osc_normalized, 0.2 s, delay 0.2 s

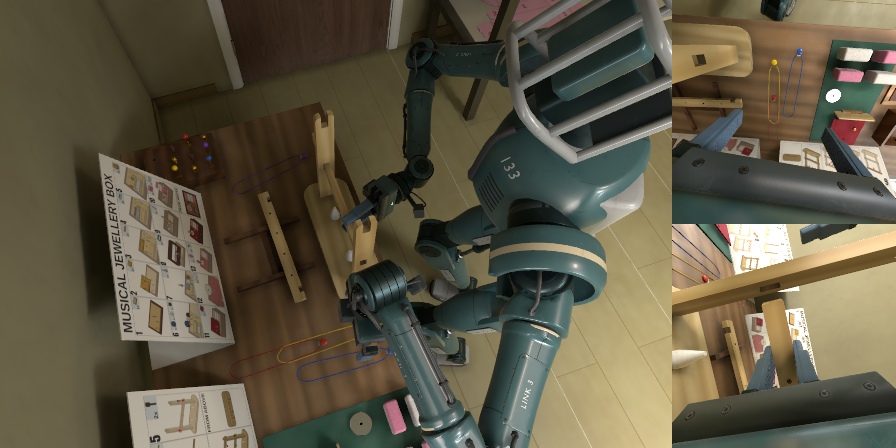R 390 91 170, 64 77 0, 0 0 100, 25. L 329 325 244, 13 5 -99, -35 94 0, 110. Base. Camera 309 538 1097, 10 -43 -90, -98 -20 -2

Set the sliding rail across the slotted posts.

[-0.026, 0.047, 0.001, 0.000, 0.000, 0.000, 1.00, 0.000, 0.000, 0.000, 0.000, 0.000, 0.000, -1.00, 0.000, 0.000, 0.000]
